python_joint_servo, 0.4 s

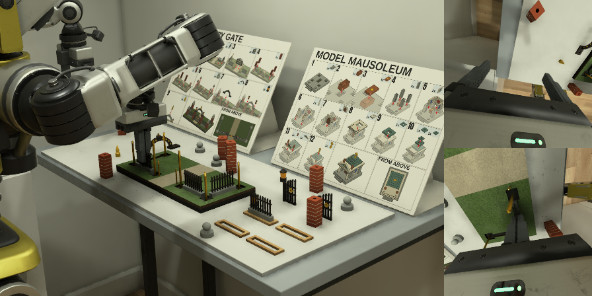R joints 106 0 -112 94 -74 68 -3, 369 62 56, -1 0 -100, -100 0 1, 2. L joints 115 78 -105 109 98 -97 31, 380 380 151, 0 0 -100, 0 -100 0, 110. Torso joints 398. Base. Camera -445 -1271 618, 58 74 -33, 78 -63 -3
right.servo_j([1.852, 0.008, -1.951, 1.639, -1.287, 1.189, -0.051])
right.gripper.move(0.002)
left.servo_j([2.002, 1.367, -1.829, 1.910, 1.706, -1.695, 0.542])
left.gripper.move(0.110)
torso.move(0.398)
base.move(0.000, 0.000, 0.000)

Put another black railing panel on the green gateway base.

right.servo_j([1.851, 0.006, -1.953, 1.639, -1.289, 1.187, -0.050])
right.gripper.move(0.015)
